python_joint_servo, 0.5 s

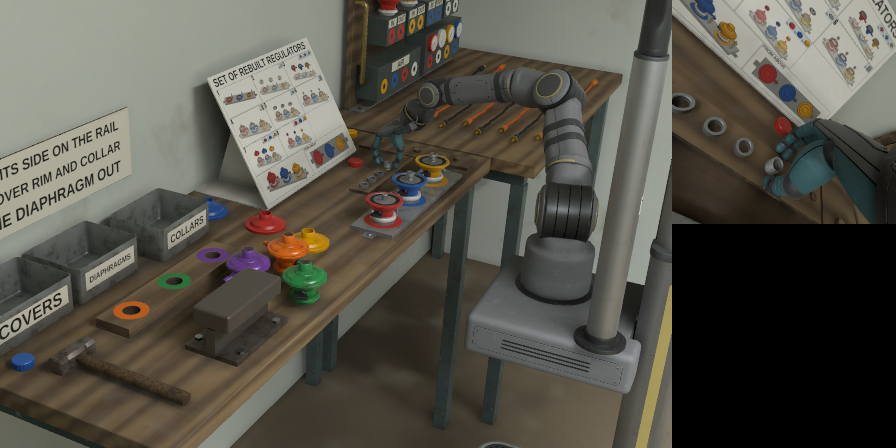R joints 75 49 58 81 -40 36 -3, 540 -297 27, 0 0 -100, 98 -20 0, 33, tips 13 17 104, 20 62 105, 6 62 105. Torso joints 405. Base. Camera -240 1667 850, 38 -82 -42, -90 -44 4
arm.servo_j([1.301, 0.864, 1.009, 1.410, -0.705, 0.627, -0.052])
arm.gripper.move(0.033)
arm.move_thumb(0.013, 0.017, 0.104)
arm.move_index(0.020, 0.062, 0.105)
arm.move_middle(0.006, 0.062, 0.105)
torso.move(0.405)
base.move(0.000, 0.000, 0.000)

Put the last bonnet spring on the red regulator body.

arm.gripper.move(0.015)
arm.move_thumb(0.013, 0.025, 0.104)
arm.move_index(0.020, 0.052, 0.105)
arm.move_middle(0.006, 0.051, 0.105)
